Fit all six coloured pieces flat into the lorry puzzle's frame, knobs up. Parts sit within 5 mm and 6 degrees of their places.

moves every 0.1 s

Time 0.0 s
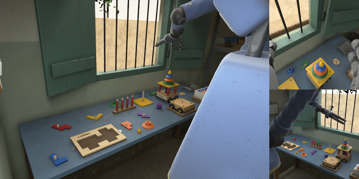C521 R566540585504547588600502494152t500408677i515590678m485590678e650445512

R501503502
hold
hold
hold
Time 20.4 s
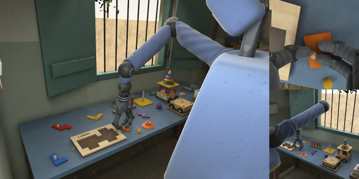C521 R490651481500600500566500575009t500484658i515516660m485515660e562511548

Rt500505500i500495500m500495500
R500502501t500499500i500495500m500499500
Ri500495500
Ri500495500
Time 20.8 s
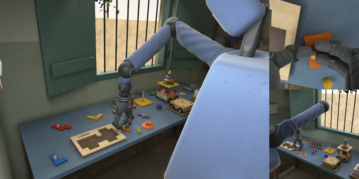C521 R490651481500600500566500575005t500484658i515510660m485514661e562511548

Rt500502499i500500499m500498499
Rt500504498i500500498m500496498
hold
hold
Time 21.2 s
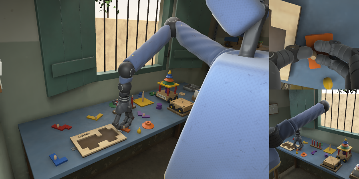C521 R490651481500600500566500575003t500486658i515509659m485513660e562511548

R499497501t500503499i500499500
R499492501500499500500
R496489500500495500500
R493490498500490499500m500496499
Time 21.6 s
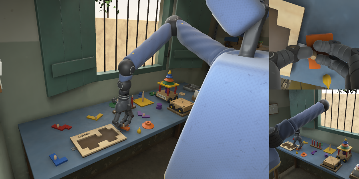C521 R489647480499600500562500578002t500486658i515508659m485513660e563508548

R490493496500486499500e473481479
R488496496500483500500e472482478
R488498496500482500500
R489498496500482500500
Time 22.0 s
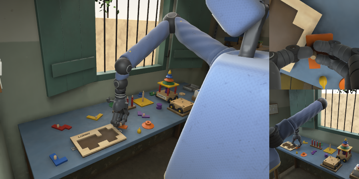C521 R484645478500600500542500591002t500486658i515508659m485513661e558504544

R490499496500482500500
R489499496499482500500
R489499496499481500500
R489499496500481501500
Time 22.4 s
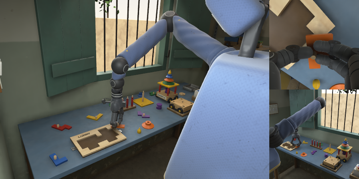C521 R480644476500600500515500599002t500486658i515508659m485513661e555503541

R489499496500482501500e472485476
R488499496500482500500
R488499496500482500500
R489500495500482500500
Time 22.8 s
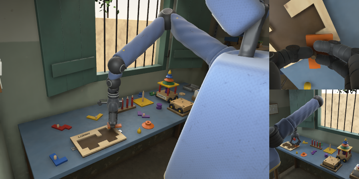C521 R475643473500600500489500599002t500486658i515508659m485513661e550500537

R489500496500482500500
R489500496500482500500
R489500496500482501500
R489500496499484501500
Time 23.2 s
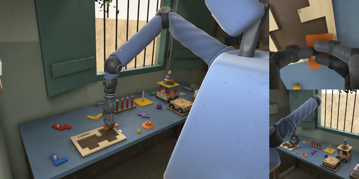C521 R471643471500600500464500593002t500486658i515508659m485513661e546498533

R488500496499487500500
R487501495500491500500
R489503496500495500500
R494506499
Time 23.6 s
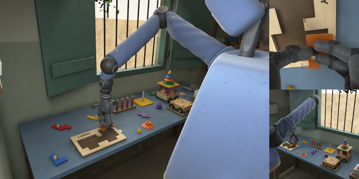C521 R466643468500600500454500589002t500486658i515508659m485513661e542497530

R498505501
R500503501
hold
hold
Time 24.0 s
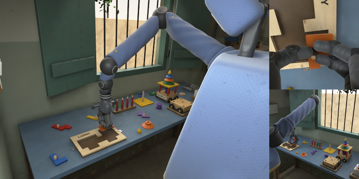C521 R466643468500600500454500589002t500486658i515508659m485513661e542498530

R500505500499498500500
R500508499499497500500
R500510499499497500500
R500509499499498500500
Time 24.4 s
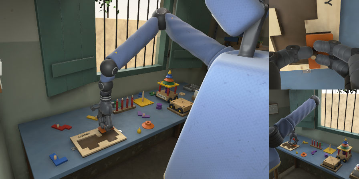C521 R466646467500600499451501587002t500486658i515508659m485513661e541500530

R500506500e482496483
R500503501499499500500e483493483
hold
hold
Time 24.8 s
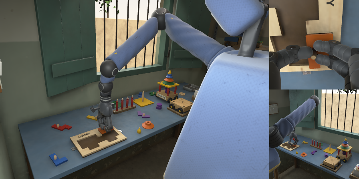C521 R466647467500600498450502586002t500486658i515508659m485513661e540500530

hold
hold
hold
R500503502
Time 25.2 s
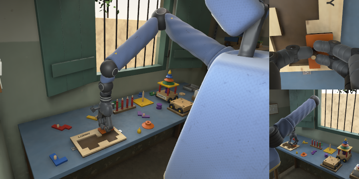C521 R466647467500600498450502586002t500486658i515508659m485513661e540500530

R500504502
R500506502
R499506502
R499505502
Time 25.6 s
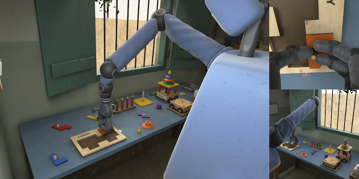C521 R466648467500600498450502586002t500486658i515508659m485513661e540501530

hold
R500502501500501500500
hold
hold
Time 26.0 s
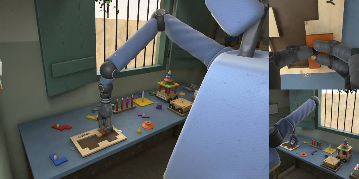C521 R466649467500600498450502587002t500486658i515508659m485513661e540501530

R500503502
R499505503
R499505503t500501500m500499500
Rt500499500i500501500m500501500
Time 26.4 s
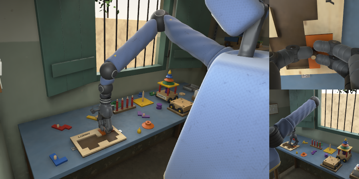C521 R466650467500600498450502587002t500486659i515508659m485513661e539502530

Rt500498500i500503500m500502500
R500500501t500496500i500504500m500504500
R500494501t500496500i500504500m500504500
R501486501i500506501
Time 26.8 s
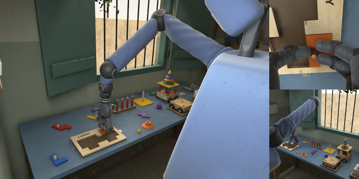C521 R466648467500600498450502587010t500482659i515512659m485517661e540501530

R501475502t500499500m500501500
R501465504i500504501m500500499
R502457510500501500500
R504452518501503500500e511461483
